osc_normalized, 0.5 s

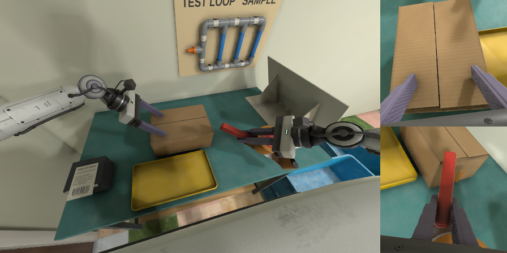R 379 -290 924, 58 52 -62, 77 -60 21, 22. L 520 14 932, 1 -62 -78, -100 -1 -1, 99. Base. Head -14 50. Camera 143 -19 1338, 62 -16 -77, -24 -97 0

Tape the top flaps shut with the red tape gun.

[0.107, 0.024, 0.133, 0.153, -0.394, -0.350, 1.00, 0.000, 0.000, 0.000, 0.000, 0.000, 0.000, -0.57, 0.000, 0.000, 0.000, 0.000, 0.000]
